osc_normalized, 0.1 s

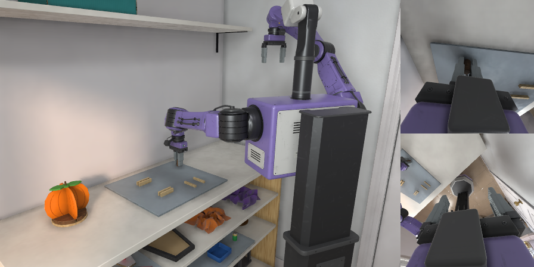R 539 -199 554, 0 0 -100, 0 -100 0, 94. L 644 275 27, -1 0 -100, -91 -41 1, 17. Base. Camera -780 662 599, 91 -32 -27, -34 -94 0

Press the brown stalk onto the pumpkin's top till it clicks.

[0.000, 0.000, 0.000, 0.000, 0.000, 0.000, -1.00, 0.000, 0.000, 0.000, 0.000, 0.000, 0.000, 1.00, 0.000, 0.000, 0.000]
